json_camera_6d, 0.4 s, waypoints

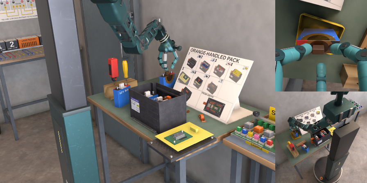R 169 -140 1702, 5 94 35, -97 12 -20, 38, tips 0 -28 152, 23 13 151, -24 14 152. Base. Camera 630, -7 -93 -35
{"arm": {"position": [0.169, -0.140, 1.702], "rotation": [0.229, 0.330, -0.916, -0.972, 0.125, -0.199], "gripper": 0.038, "thumb": [0.000, -0.028, 0.152], "index": [0.023, 0.013, 0.151], "middle": [-0.024, 0.014, 0.152]}, "base": [0.000, 0.000, 0.000]}

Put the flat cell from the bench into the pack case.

{"arm": {"position": [0.092, -0.140, 1.667], "rotation": [0.436, 0.287, -0.853, -0.898, 0.199, -0.393], "gripper": 0.042, "thumb": [0.000, -0.030, 0.152], "index": [0.025, 0.015, 0.152], "middle": [-0.026, 0.014, 0.153]}, "base": [0.000, 0.000, 0.000]}
